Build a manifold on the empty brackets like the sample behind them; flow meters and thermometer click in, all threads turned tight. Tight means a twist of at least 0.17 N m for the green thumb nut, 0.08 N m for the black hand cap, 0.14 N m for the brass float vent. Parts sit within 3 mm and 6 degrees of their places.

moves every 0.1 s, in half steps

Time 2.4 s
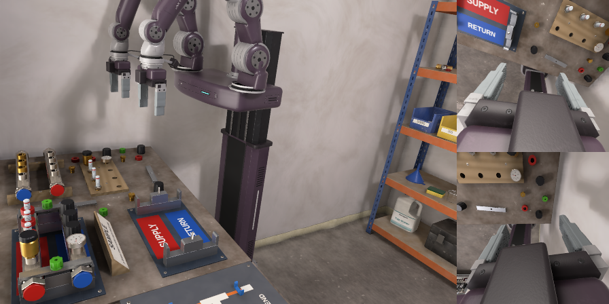C521 R404581590500600500437500577094e433463607 L450573513500600499436500577094e490463536

R502498502 L502498502
B503502505
B509507518
B517515535
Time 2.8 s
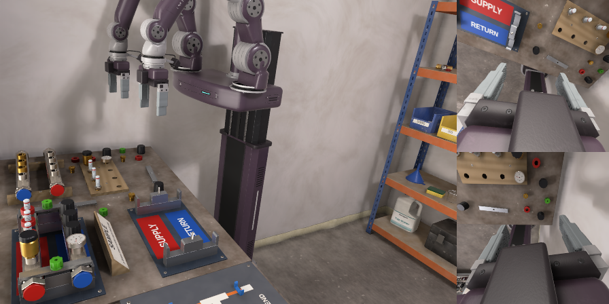C521 R404581585500600500434500575094e432463604 L453572510500600499433501575094e491463534

B524521549
B528525559
B530528564
B530527563
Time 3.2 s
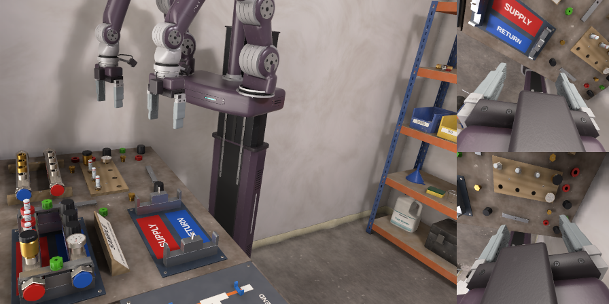C521 R407581548500600501421500562094e431463575 L468573482500600500421500561094e501463516

B528524557
B522519545
R501498508 L501496508 B514513531
B506506514
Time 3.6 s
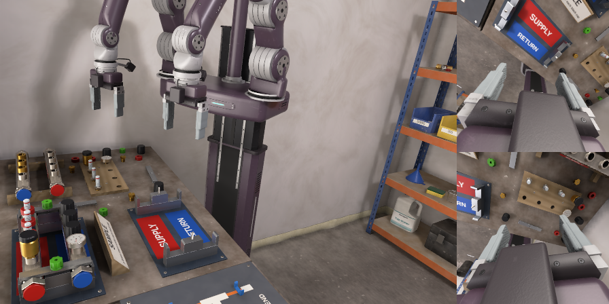C521 R413581524500600501414499552094e434463552 L482573467500600500414500551094e512463504

hold
hold
hold
hold
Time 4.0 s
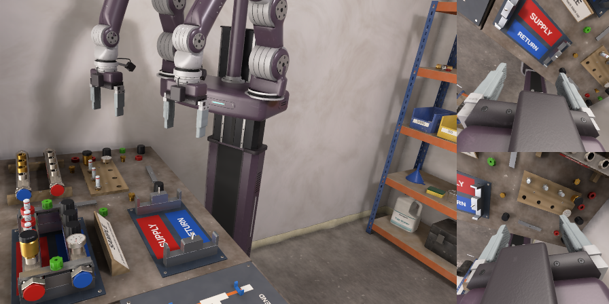C521 R413581526500600500414500552094e434463551 L481573469500600499414501551094e512463503

hold
hold
hold
hold
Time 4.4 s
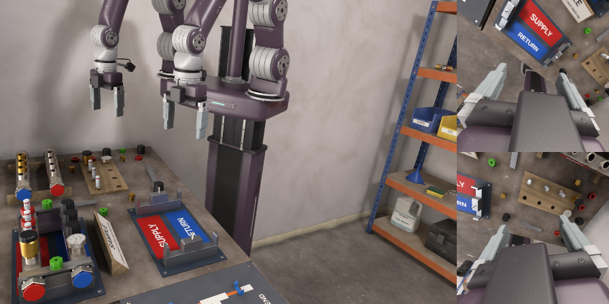C521 R413581525500600500414500552094e434463551 L482573468500600499414500551094e512463503

hold
hold
R502506500e500508500 L502508500e500508498
R502520500e500522500 L502522500e500522500
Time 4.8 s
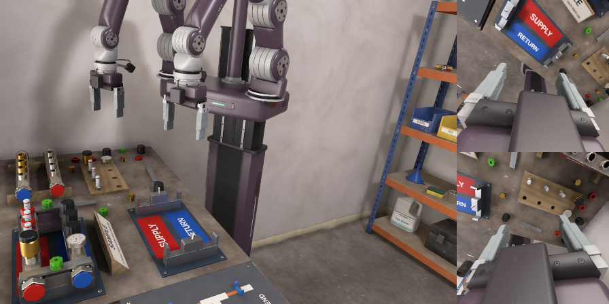C521 R413582525500600500414500552094e434463551 L482574468500600500414500551094e512464503

R502536502e500536498 L502534502e500536500
R502548502e495546494 L502546502e498544498
R500548502e495546494 L500548502e496546496
R500544502e498544498 L500544502e498544498
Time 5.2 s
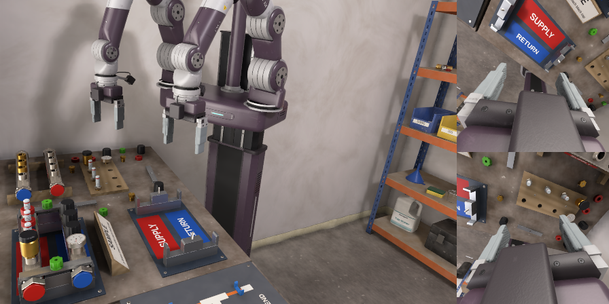C521 R413593525500600500414500552094e433473550 L481585468500600499414500551094e511473502

R502540502e500542502 L502540502e500542500
R502538502e500542500 L502540502e500542500
R502538502e500542500 L502540502e500542500
R502530502e505538506 L502530502e504538504
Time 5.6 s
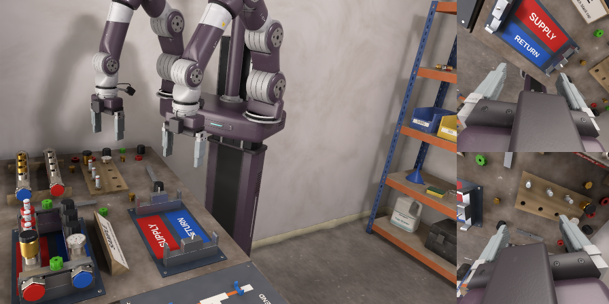C521 R413602526500600500414500552094e433482550 L482594468500600499414500551094e511482502

R502516500e507524507 L502514502e507524505
hold
R502498502
hold
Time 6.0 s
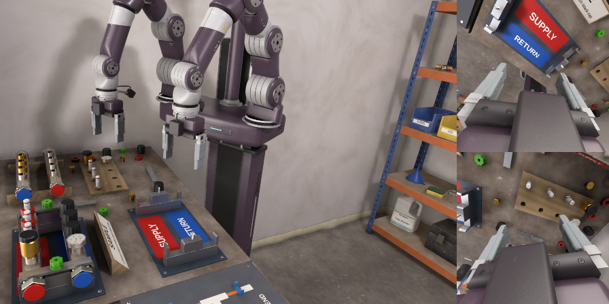C521 R413603525500600500414500552094e434485551 L482595468500600499414500551094e512485503

R500500502
hold
R498490502500498500500 L510500501
R492480501500494500490 L524500500
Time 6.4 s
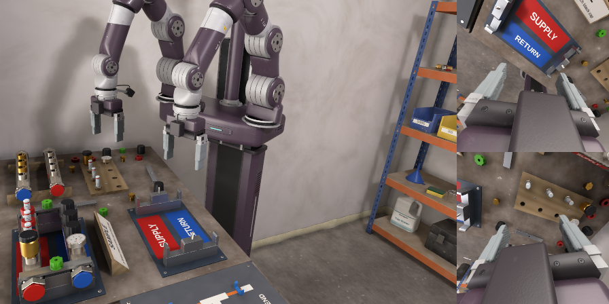C521 R412602525500600500414500551094e434484552 L483595468500600499414500551094e512485503

R464496501500476500500 L548498500
R428524500500456500482 L568498498
R404544500500440500500 L582498497
R390552502500432502490 L586498496
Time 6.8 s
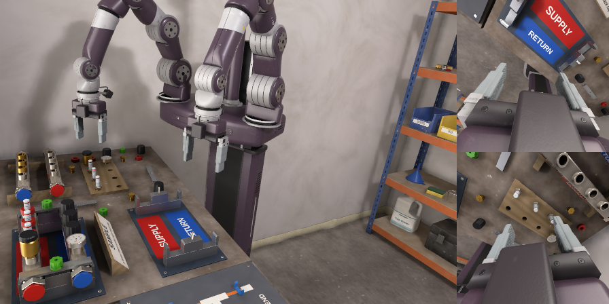C521 R396607525501600501402501517064e424489549 L498595467499600500414500551094e519483504

R386554502498430502500 L590498496
R388552502498430502491 L592500498
R394550503498434504500 L592500498
R402546503498438504500 L590498498
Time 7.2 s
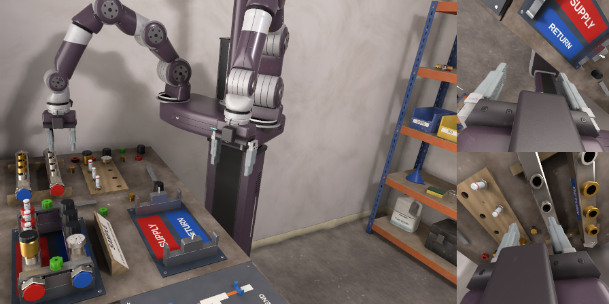C521 R372619526501600500406501467055e407503547 L518595467499600500414500551094e529481505

R428542500500454504500 L592498496
R464532501500476504500 L590500496
R486520501 L592500496
L594500496
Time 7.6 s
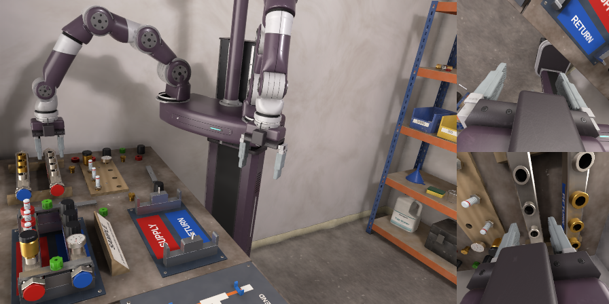C521 R364625526500600500412500452055e400512547 L537595465499600500414500551094e537480505

L594498496
L592498496500500498500
L590500496
L586500496
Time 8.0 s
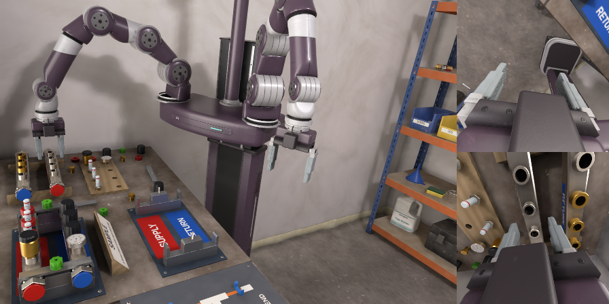C521 R364625526500600500412500452055e400512547 L557595465499600500414499551094e546481504

L568500498
L548498498
L526498500
L510498501
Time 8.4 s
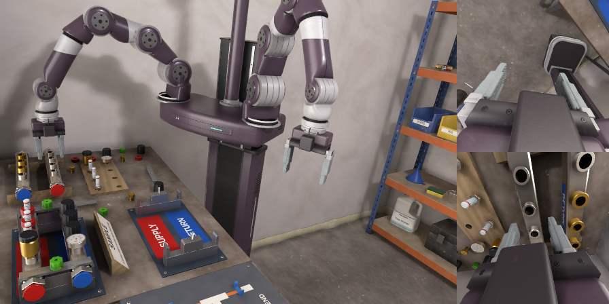C521 R364625526500600500412500452055e400512547 L565595464500600500414500551094e550482503

hold
hold
hold
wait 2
R502496502 L502498502
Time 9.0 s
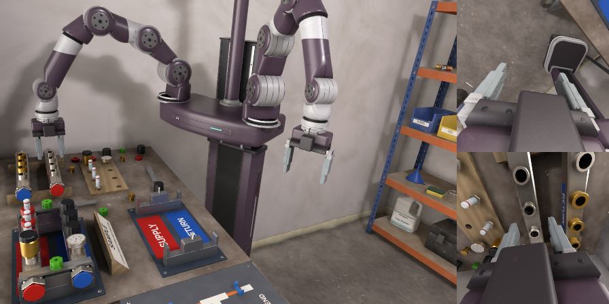C521 R364625526500600500412500452055e400512547 L565595464500600500414500551094e550482503

hold
hold
hold
R500512502500498500500
R502526504
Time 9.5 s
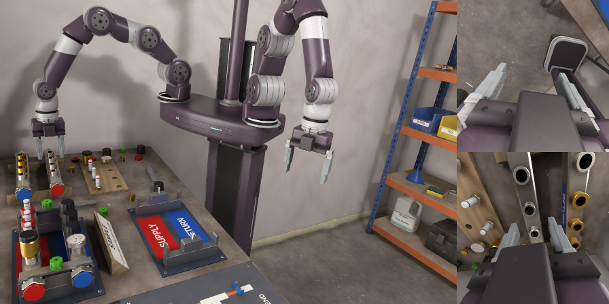C521 R364626526500600500413500451055e400513546 L565595464500600500414500551094e550482503

R503542506
R502552504
R502546504
R502530504
